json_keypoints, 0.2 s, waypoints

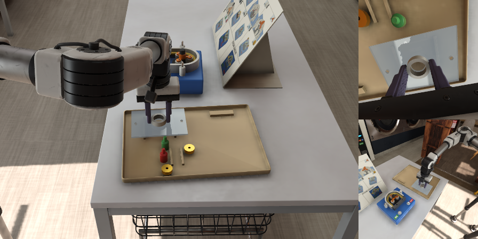R 668 77 41, 0 0 -100, -99 13 0, 41. Base. Camera 534 -769 750, 17 75 -64, 98 -22 0
{"arm": {"points": [668.0, 77.1, 161.4, 697.8, 72.9, 41.3, 637.3, 81.1, 41.5]}, "base": [0.0, 0.0, 0.000]}

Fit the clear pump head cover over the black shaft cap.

{"arm": {"points": [671.4, 81.5, 204.4, 696.5, 79.7, 84.4, 645.6, 83.2, 84.5]}, "base": [-0.2, -0.2, 0.000]}
